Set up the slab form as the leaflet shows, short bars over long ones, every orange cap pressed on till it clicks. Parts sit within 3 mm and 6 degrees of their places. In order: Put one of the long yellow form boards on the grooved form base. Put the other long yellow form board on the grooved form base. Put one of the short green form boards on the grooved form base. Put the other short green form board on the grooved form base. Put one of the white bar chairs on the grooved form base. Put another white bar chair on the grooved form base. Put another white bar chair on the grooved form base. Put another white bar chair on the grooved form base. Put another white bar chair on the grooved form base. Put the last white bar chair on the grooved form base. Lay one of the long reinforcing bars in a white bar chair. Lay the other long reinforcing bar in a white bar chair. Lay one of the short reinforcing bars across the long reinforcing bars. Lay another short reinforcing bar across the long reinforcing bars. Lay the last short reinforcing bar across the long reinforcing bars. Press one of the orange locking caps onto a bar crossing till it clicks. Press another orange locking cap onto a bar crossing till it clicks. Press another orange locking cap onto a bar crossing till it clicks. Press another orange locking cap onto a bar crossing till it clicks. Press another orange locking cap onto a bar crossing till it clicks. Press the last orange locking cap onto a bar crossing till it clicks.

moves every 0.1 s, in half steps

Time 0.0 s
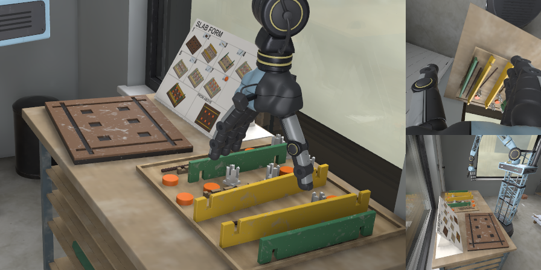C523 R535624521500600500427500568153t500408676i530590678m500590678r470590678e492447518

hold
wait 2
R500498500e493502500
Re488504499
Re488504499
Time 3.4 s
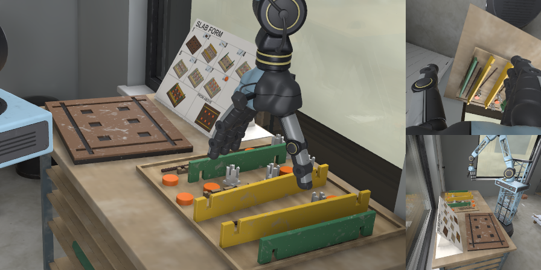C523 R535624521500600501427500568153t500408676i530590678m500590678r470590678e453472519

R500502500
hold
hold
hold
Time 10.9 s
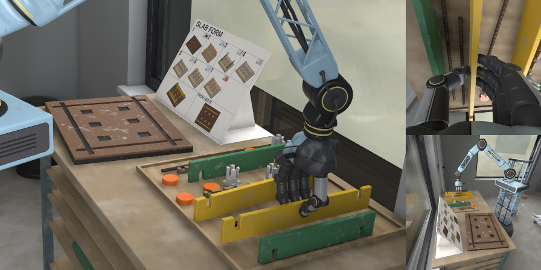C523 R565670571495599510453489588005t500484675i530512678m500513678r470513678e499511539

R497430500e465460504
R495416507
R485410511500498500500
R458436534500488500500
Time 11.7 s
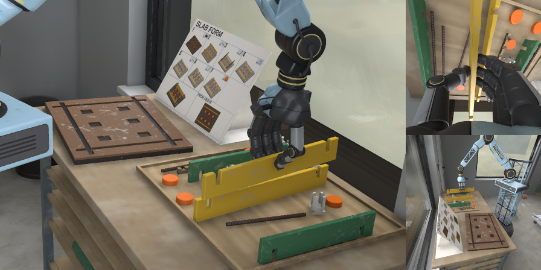C523 R548651585493599509439489578005t500484675i530512678m500513678r470513678e483495545

R418510569500476500500
R418510569500476500500
R421510569500476500500
R421510569500476500500
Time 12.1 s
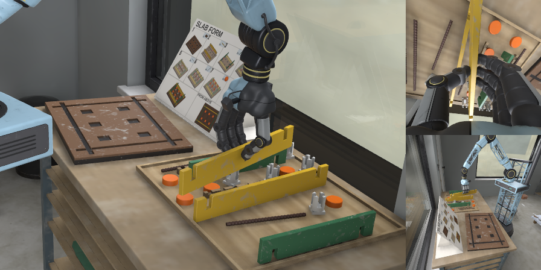C523 R530653600492599507426490566005t500484675i530512678m500513678r470513678e479492552

R418510569502476501500
R418508569500476503500
R418510569499476502500e480496549
R420510571500478500500e477498553
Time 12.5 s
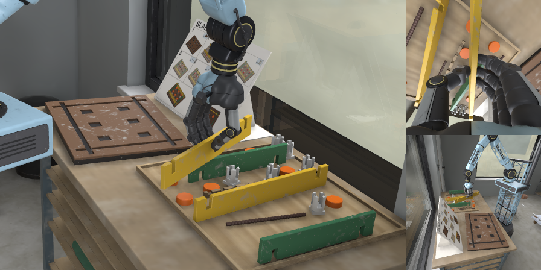C523 R512655615491599505415489552005t500484675i530512678m500513678r470513678e474491562

R418510569502478501500e478500548
R420508568502476501500e479502546
R419510568500476500500e479504549
R420510571500476500500
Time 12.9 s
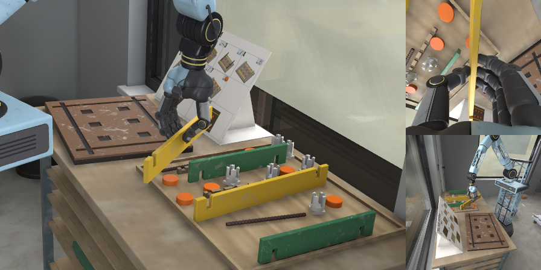C523 R494658630490599504407489536005t500484675i530512678m500513678r470513678e469491573

R419508572500476500500
R420508571500476500500
R418508569502476501500
R418510569502476501500
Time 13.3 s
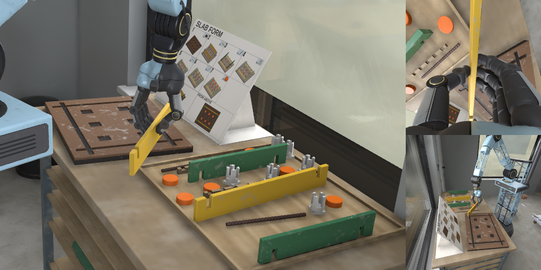C523 R477660645489599502402489518005t500484675i530512678m500513678r470513678e464493584

R419510568500478500500
R418510569500478500500
R418508569502476501500
R421508569502476501500
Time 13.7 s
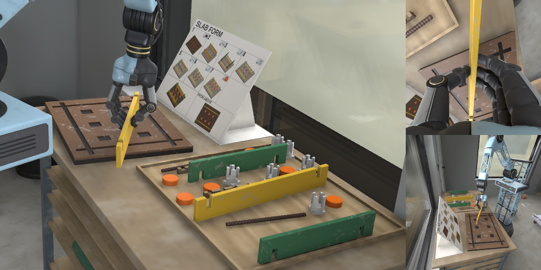C523 R459662660489599500401489501005t500484675i530512678m500513678r470513678e459497596

R419510568500476500500e461520558
R419508572501476498500e458522559
R417508571501476498500e464524553
R420508568502478501500e467528553
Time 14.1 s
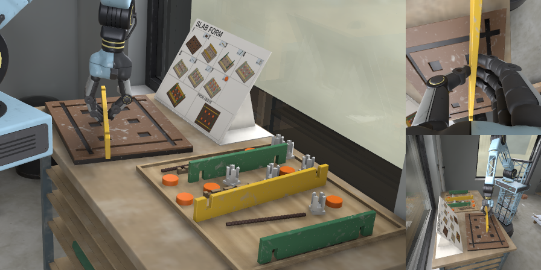C523 R441665675490599498402489483005t500484675i530512678m500513678r470513678e451502608

R421508569502478501500e467528550
R425508564500478500500
R433508556500480500500
R451506541502486501500
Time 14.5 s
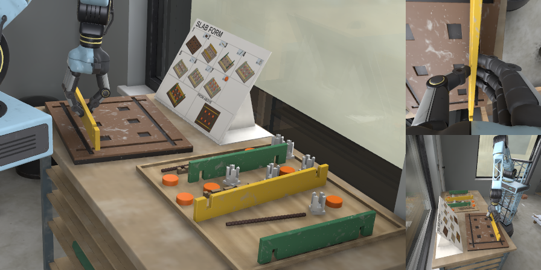C523 R425667689490599496406489467005t500484675i530512678m500513678r470513678e444508618

R469502527503492500500
R486500512
R495498504500498500500
hold
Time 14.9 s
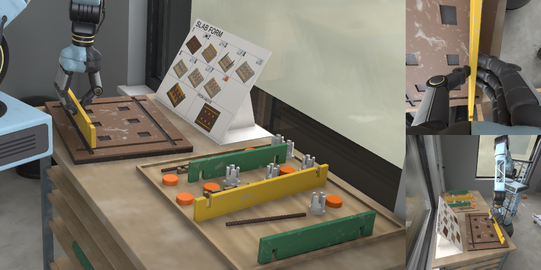C523 R420668692490599496408489463005t500484675i530512678m500513678r470513678e442510621

R500498500
hold
hold
hold
R498498496499500502500
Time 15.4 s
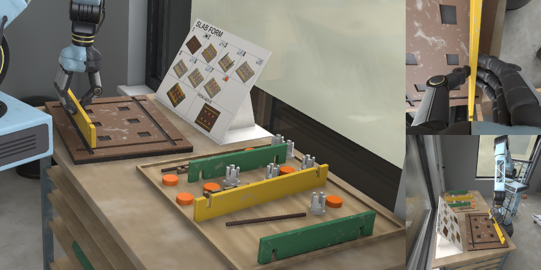C523 R420667692490599496408489463005t500484675i530512678m500513678r470513678e442510621

R494500491
R495504494505500493500
R493508500510500485500
R488508499510500483500
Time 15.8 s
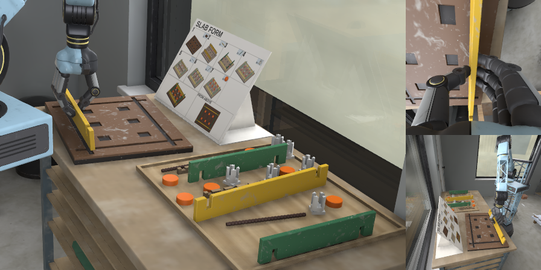C523 R419669692496600500407496463005t500484675i530512678m500513678r470513678e437508622

R490510497509500484500
R495508497505500489500
R497508498
R498506496500500500500
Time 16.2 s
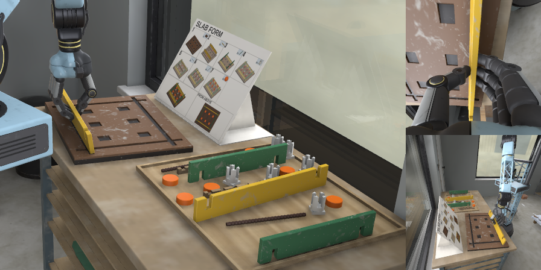C523 R418671691502600503407503463005t500484675i530512678m500513678r470513678e428506623

R496504495498500503500
R500502493496500509500
R509504494494500515500
R514504498492500519500
